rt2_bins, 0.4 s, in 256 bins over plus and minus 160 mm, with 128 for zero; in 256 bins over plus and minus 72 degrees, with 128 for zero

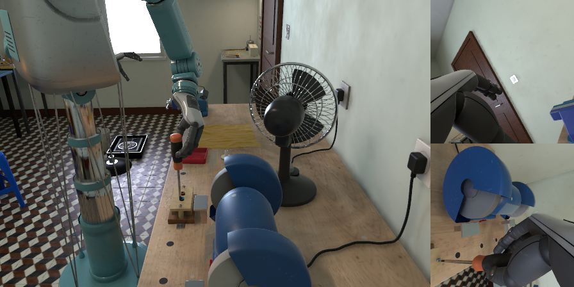R 58 -627 212, -46 7 -88, -12 -99 -1, 22, tips 15 28 124, 22 64 125, 4 66 125. L 365 305 223, 71 -22 -67, -70 -10 -71, 96, tips 15 12 123, 21 -106 124, 4 -106 125. Base. Camera -335 -1312 577, 54 74 -41, 80 -60 -2

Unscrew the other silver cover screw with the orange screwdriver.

0 128 128 124 128 128 118 236 128 128 128 128 128 128 128 128 128 128 128 128 128 128 128 0 128 128 128 128 128 128 128 128 128 128 128 128
